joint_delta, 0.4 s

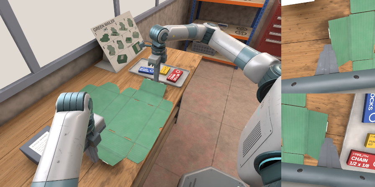R joints 95 43 -82 106 -84 101 -117, 580 -230 57, 0 -1 -100, 1 -100 1, 0. L joints 101 51 -91 107 98 -96 57, 573 296 57, 0 1 -100, 2 -100 -1, 0. Torso joints 558. Base. Camera 294 458 606, 37 -65 -66, -87 -49 0

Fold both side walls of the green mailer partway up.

R460530490514465466477500 L467529481510468541475501 B500500500
